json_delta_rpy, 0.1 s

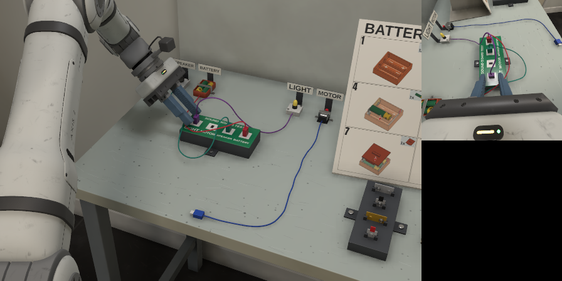R 648 -159 48, -29 -65 -70, -91 41 0, 28. Camera -281 -212 680, 80 1 -60, 0 -100 -1

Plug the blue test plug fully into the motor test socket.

{"arm": {"position": {"x": -6.4, "y": 3.5, "z": 11.3}, "rotation": {"roll": 1.9, "pitch": -0.7, "yaw": 0.0}}}
